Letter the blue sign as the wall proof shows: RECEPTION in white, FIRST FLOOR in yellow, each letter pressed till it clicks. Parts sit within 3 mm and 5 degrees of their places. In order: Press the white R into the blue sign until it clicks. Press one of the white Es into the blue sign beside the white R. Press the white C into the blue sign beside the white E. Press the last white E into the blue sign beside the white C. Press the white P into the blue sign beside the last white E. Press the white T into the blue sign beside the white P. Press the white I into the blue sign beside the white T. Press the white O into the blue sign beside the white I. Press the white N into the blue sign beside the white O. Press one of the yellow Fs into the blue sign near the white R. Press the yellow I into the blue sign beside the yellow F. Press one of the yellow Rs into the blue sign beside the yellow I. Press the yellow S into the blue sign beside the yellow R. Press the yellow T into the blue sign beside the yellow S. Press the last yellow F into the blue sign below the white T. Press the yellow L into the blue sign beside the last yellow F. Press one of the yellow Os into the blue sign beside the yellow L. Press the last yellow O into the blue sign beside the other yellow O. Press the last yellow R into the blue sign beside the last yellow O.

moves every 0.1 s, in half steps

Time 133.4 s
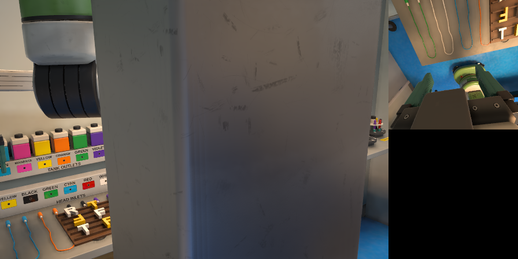C513 R364574449500600500585500553094e438521485

hold
R500494500
R500480500e500482500
R500464498e500464500
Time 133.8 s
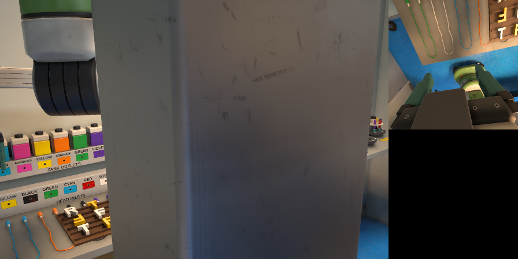C513 R364571449500600500585500553094e438519485

R500454498e500454500
R500454500e500454500
R500460500e500460500
R502476500e502474500
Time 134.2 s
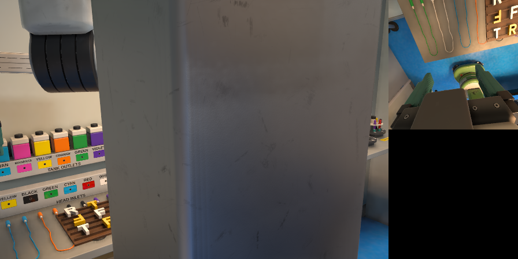C513 R364562449500600500585500553094e438509485

hold
R500498500
hold
hold
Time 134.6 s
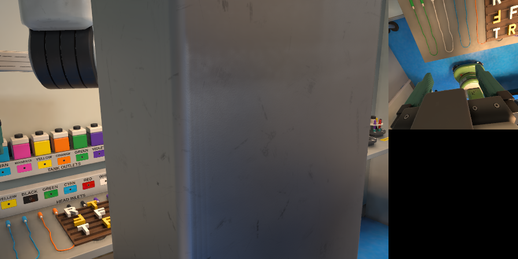C513 R364562449500600500585500553094e438508485

hold
B501500500
B504501501
B508502501
B512503502
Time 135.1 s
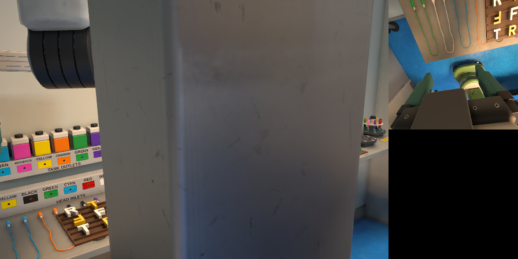C513 R363561450500600500585500553094e436508486

B516503503
B520504503
R500500500 B524505503
B527506504
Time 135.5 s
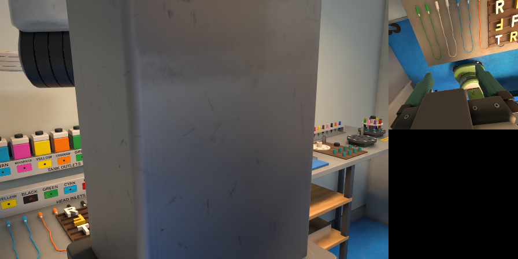C513 R355561455500600500584500554094e429508492

B530507505
B532507505
B534508506
B535508506
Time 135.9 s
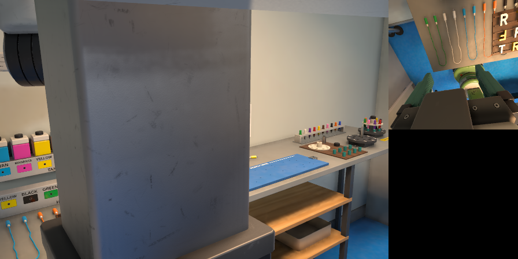C513 R343562463500600500583500555094e415508501

B536508506
B537508506
B537508506
B536508505
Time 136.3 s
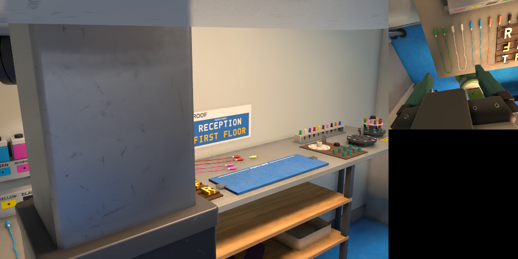C513 R328562472500600500582500557094e400508512

B534508505
B532507505
B530507505
B528506505
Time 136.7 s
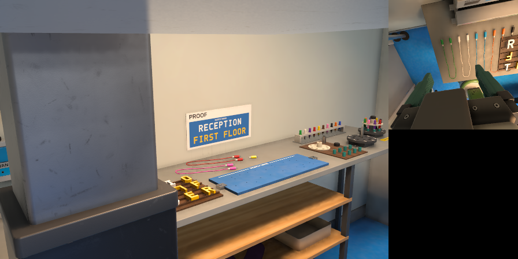C513 R315562480500600500581500558094e387508521

B525505504
B521505503
B517504503
B514503502
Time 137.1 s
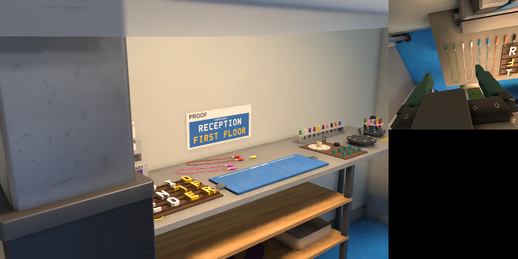C513 R306562485500600500581500559094e378508527

B510502501
hold
B501498501
B500490500
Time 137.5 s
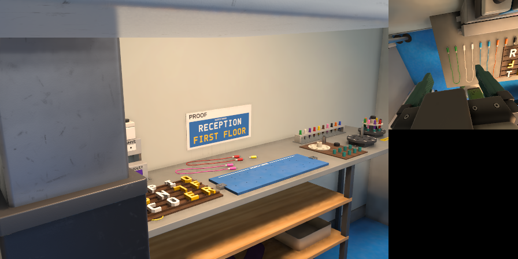C513 R304561487500600500580500559094e375508528

B501480499
B501471498
B501462498
B501454498
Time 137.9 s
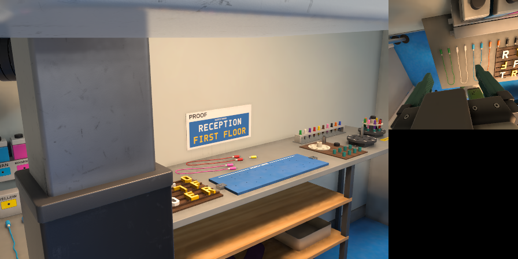C513 R315562495500600500581500559094e386508537

B501448497
B501445497
B502443497
B502442497
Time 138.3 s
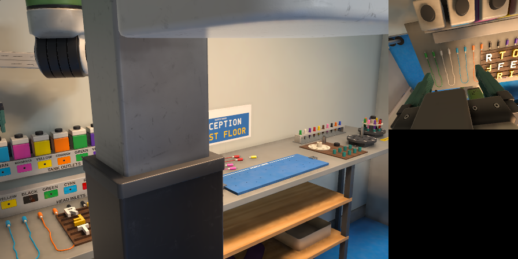C513 R335562511500600500581500558094e407508552

B501443497
B501447497
B501452498
B501459498
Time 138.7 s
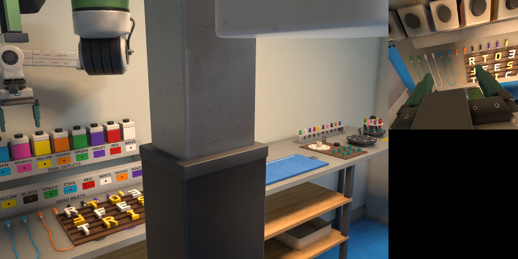C513 R355562527500600500582500558094e427508567

B501467498
B501476498
B501486499
hold
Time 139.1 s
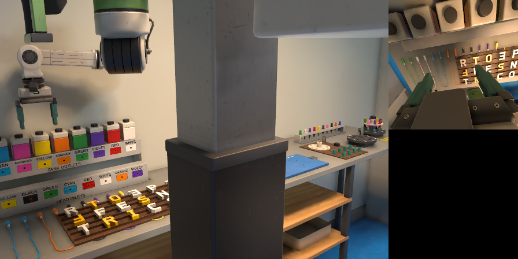C513 R365562535500600500582500557094e437508574

hold
hold
hold
hold
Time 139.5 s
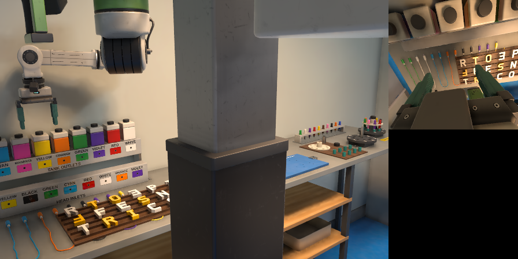C513 R365562534500600500582500557094e437508574

hold
R502516498500510500470
R504538496500524500500
R508566496500540500500
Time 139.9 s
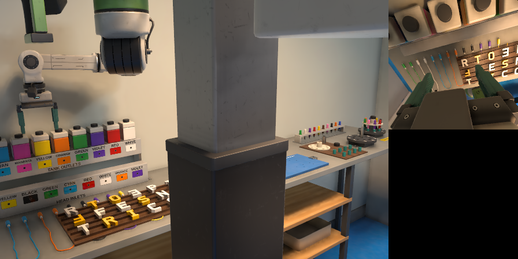C513 R365567534500600500588500547094e437511574

R512588494500554500500
R512602492500562500500
R514606490500566500500e516578484
R516608488500566500500e520584480
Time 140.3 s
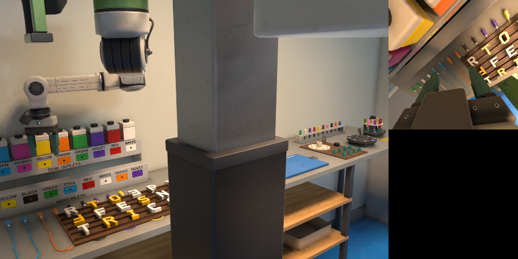C513 R368590532500600500600500502064e440524572

R518608488500566500500e523584475
R520608486502568502500
R522604484502568502500
R528592479500562500500
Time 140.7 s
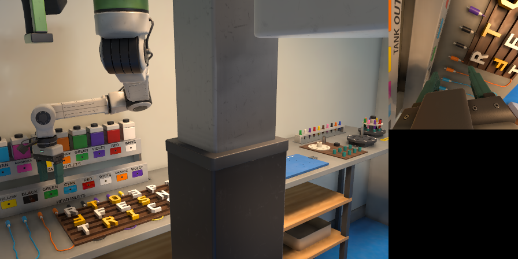C513 R372610529500600500591500459064e445542566

R537574475500556500500
R555544461500556500500e553554469
R567516450500554500500e563548469
R559516457500540500500e553536473
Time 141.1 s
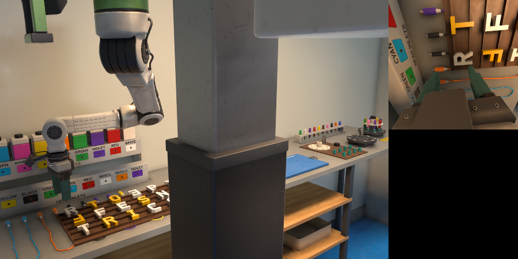C513 R385621520500600500563500422064e456554559

R541530469500522500500e538526477
R522532484500510500500
R508526494
R502516500
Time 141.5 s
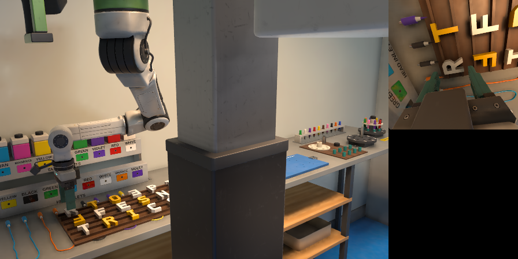C513 R389628517500600500557500418064e462558555

hold
hold
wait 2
R500508500
R502516500
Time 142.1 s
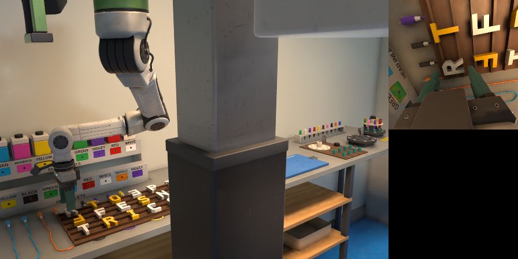C513 R389629517500600500558500418064e462558555

R502522498
R502524498
R500520498
R500514502500500500460
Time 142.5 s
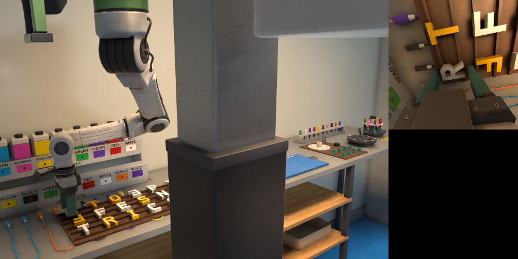C513 R389634517500600500558500418064e462559554

R500506502500500500460
R500500500500500500460
R500498498500500500460
R500500500500500500460
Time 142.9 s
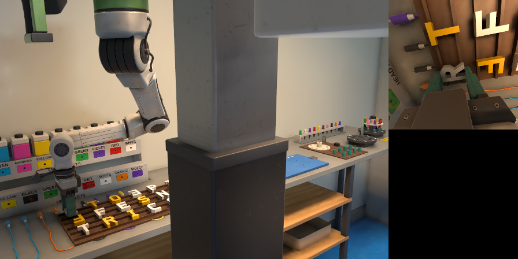C513 R389634517500600500558500418049e462560554

R500500500500500500490
R500496500500500500490
R500482500500500500490
R504466502e506492506
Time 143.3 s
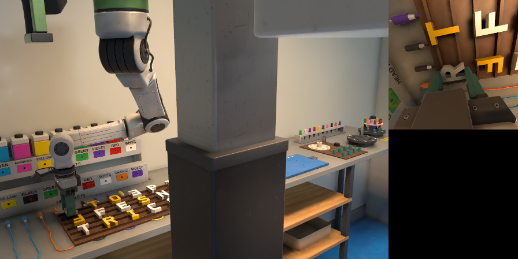C513 R389633517500600500558500418049e461559555

R522448512e524480511
R545438523e548466519
R573452538e580452518
R595474550e608444508
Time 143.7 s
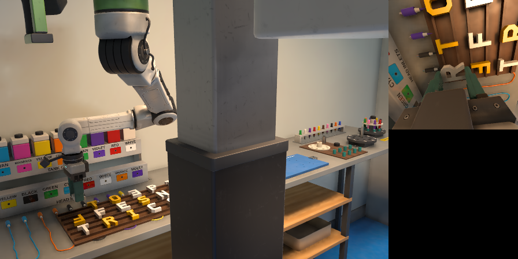C513 R398622522500600500558500418049e472552558

R607490556e620436495
R611498558e620432485
R611500558e615430475
R609500558e607430466
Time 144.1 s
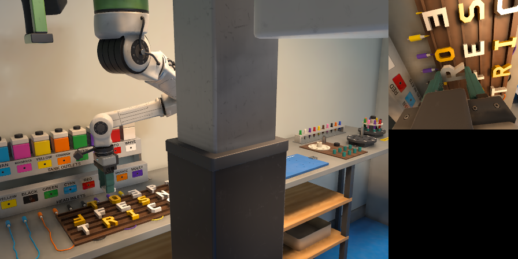C513 R422621535500600500558500418049e498538555

R609498558e599428460
R611500558e587428456
R611500556e579430452
R609498558500502500500e571434448
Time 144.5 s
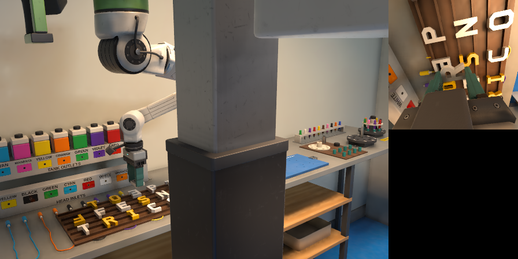C513 R446621547500600500558500418049e518522546

R609498558
R611500558
R611500556
R609500558502500500500e535466455
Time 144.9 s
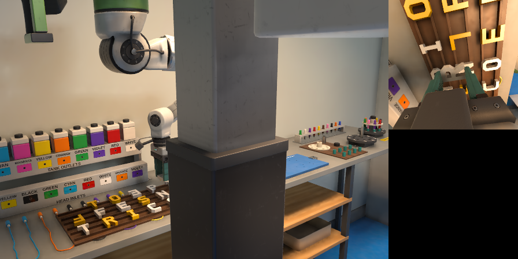C513 R469621560500600500557500418049e529510536

R609500558e539496439
R611498558e535512437
R611498556e523506455
R609500556e513506472
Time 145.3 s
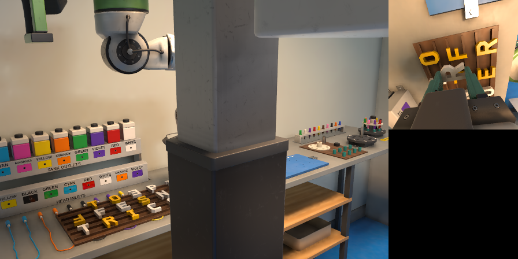C513 R494621572500600500557500418049e536509524

R609500558
R609500556
R609500556
R609498556
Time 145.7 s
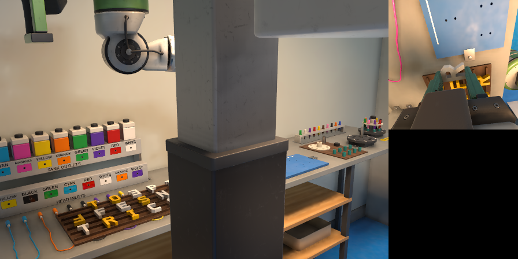C513 R514621583500600500557500418049e537513521

R601500554
R591502548500502498500
R569510536
R549520527
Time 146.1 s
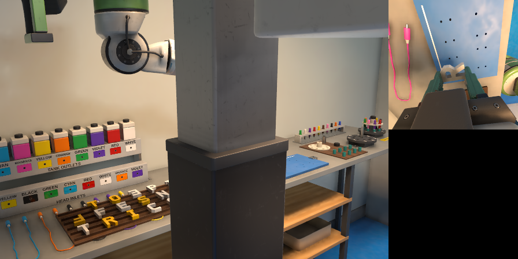C513 R537621595499600500556500417049e534519525

R524526513
R506526504
R500514500
hold
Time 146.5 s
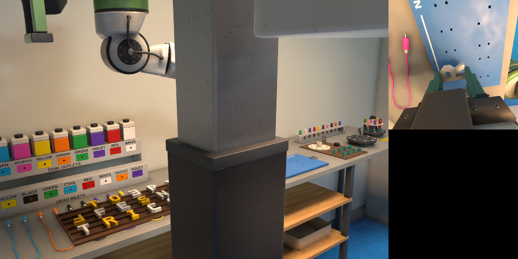C513 R540626597500600500556500417049e532524527

hold
hold
R500512498
R500524498
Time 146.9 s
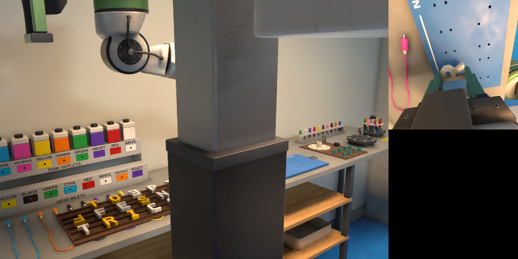C513 R540628596500600500556500417049e531525527

R500528500
R500526500
R500522500
R500516500
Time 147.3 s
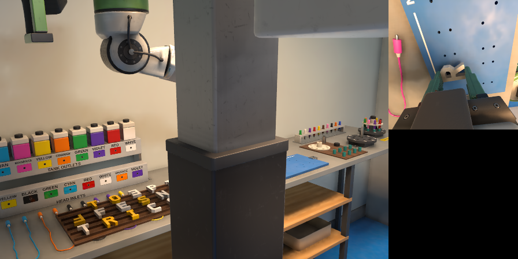C513 R540633596500600500556500417049e529529528

R498512500
R500510500
R500514500
R500516500
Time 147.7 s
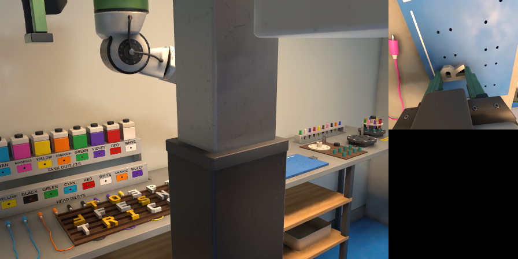C513 R540636597500600500556500417049e528531529

R500520498
R500528498
R500532498500498500500
hold
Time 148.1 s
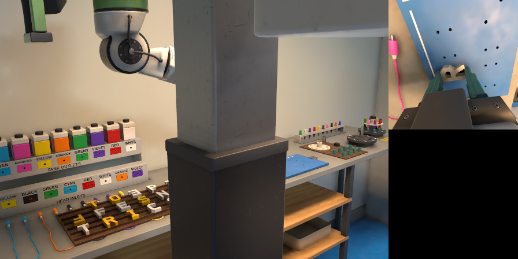C513 R540636596500600500556500417049e527532529

R498516500
R498500498
R500498498
R500496498
hold
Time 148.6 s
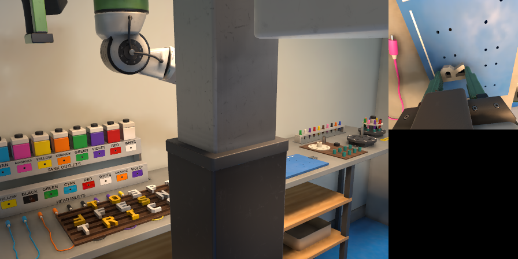C513 R540636596500600500556500417049e528532529

hold
R500496500500498498515
hold
hold
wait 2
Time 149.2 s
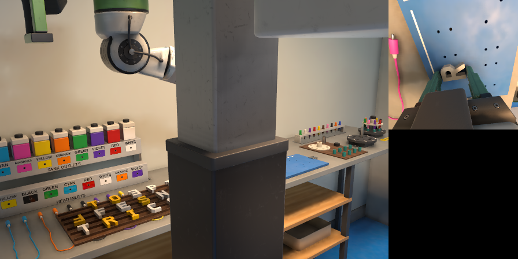C513 R540635597500600500556500417061e528531529

hold
R500500498500500500500
hold
R500490500
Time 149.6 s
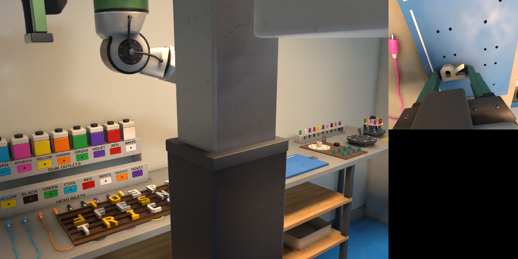C513 R540635596500600500556500417064e528531529

R500472500
R486452494
R464436485
R435440473
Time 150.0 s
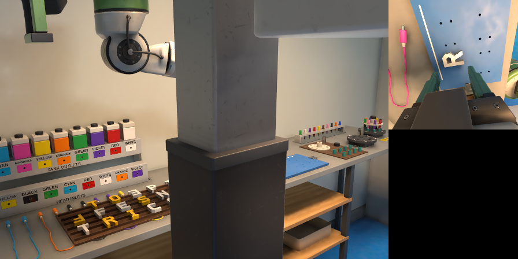C513 R535624594501600500556500417064e533523526

R407462460
R387484451
R379494449
R379498449
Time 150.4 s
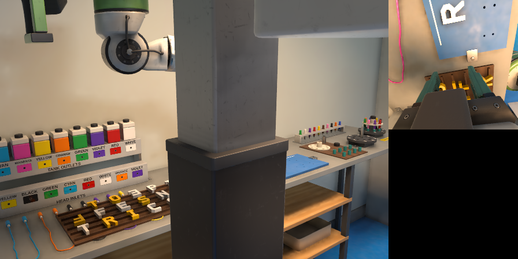C513 R511621584501600500556500417064e536512524

R379500451500498502500e492488518
R381500449e487494526
R379500449e481500534
R379498451e475504543
